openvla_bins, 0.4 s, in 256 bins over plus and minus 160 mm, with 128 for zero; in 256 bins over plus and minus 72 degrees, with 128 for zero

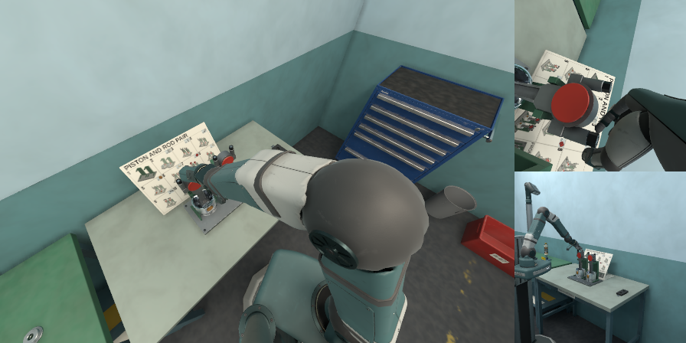R -227 -10 658, -5 -27 96, -100 5 -4, 16, tips 15 25 124, 15 69 126, 7 43 74. Base. Head 26 55. Camera 842, 0 -57 -82

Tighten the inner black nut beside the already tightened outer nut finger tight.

128 128 128 128 128 128 17 128 133 128 128 120 127 128 128 128 128 128 128 128 128
